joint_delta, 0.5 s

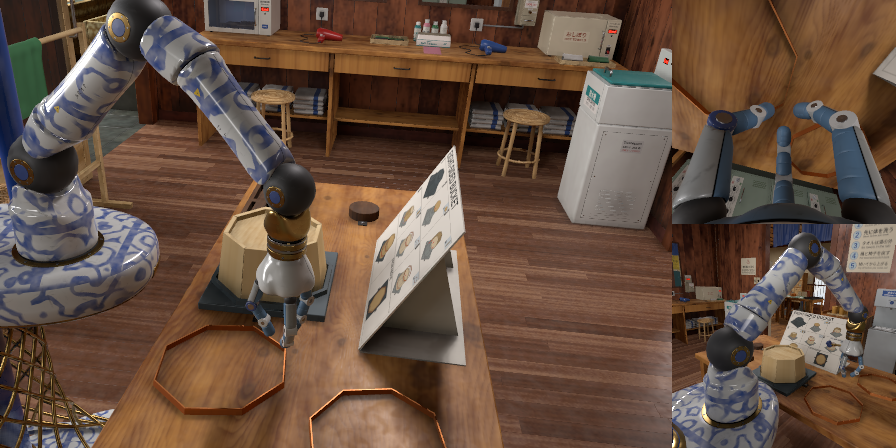R joints 20 36 -11 96 8 50 -17, 486 -230 96, -3 1 -100, 95 -30 -3, 26, tips 0 -21 147, 18 11 146, -18 10 146. Torso joints 506. Base. Camera 495 -996 684, 8 89 -45, 100 -6 5

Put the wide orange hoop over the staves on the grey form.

R512527546532479420384499t500500500i500500500m500500500 B500500500
